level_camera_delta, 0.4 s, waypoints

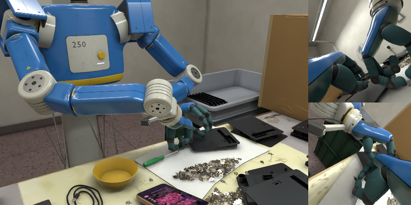R 75 406 725, 0 100 0, 71 0 70, 0, tips 18 37 106, 19 56 107, 7 43 74. L 156 361 766, 62 58 -53, -52 81 28, 10, tips 15 -34 124, 21 -60 125, 4 -59 125. Base. Camera 1155, 0 33 94, 100 0 0

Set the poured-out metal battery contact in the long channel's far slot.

R500500500500500500504t500495500i499505500m500500500 L500500500500500500499t500500500i500500500m500500500 B500500500
